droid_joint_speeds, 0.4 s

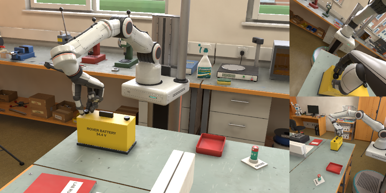R joints -4 55 50 -54 145 130, 646 32 156, 1 -1 -100, -100 5 -1, 26, tips 21 43 176, 34 90 178, 9 90 177, -14 60 88, -31 57 80. Torso joints 525. Base. Camera 1651 927 686, -81 -48 -33, -52 85 2

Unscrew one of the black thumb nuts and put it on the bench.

[0.16, -0.04, 0.08, 0.62, -0.28, 0.89, 0.87, 0.002, 0.011, 0.002, 0.000, -0.010, 0.003, 0.000, -0.014, 0.001, 0.000, -0.008, 0.014, 0.002, -0.005, 0.011, 0.000, 0.000, 0.000, 0.000]
